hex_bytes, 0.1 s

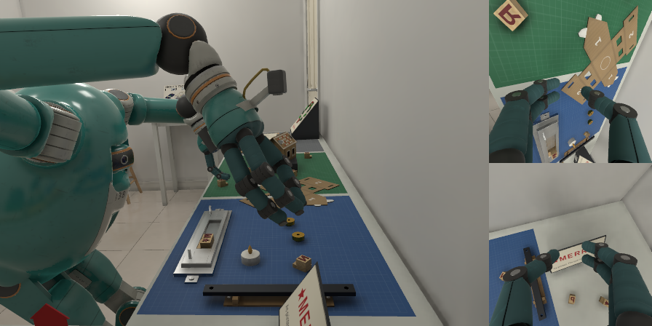R 43 152 377, 52 79 -33, -38 -13 -92, 33, tips 0 -26 145, 12 25 147, -12 25 147. L -57 299 1016, 51 84 -18, 85 -53 -6, 32, tips 0 25 145, 12 -24 147, -12 -24 147. Base. Camera 379, -2 26 96, 100 6 0

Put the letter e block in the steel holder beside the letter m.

800800800800800800BAA80080080080080080080080080095B8247E57F08677B3C07800800800800800800800800800800800800
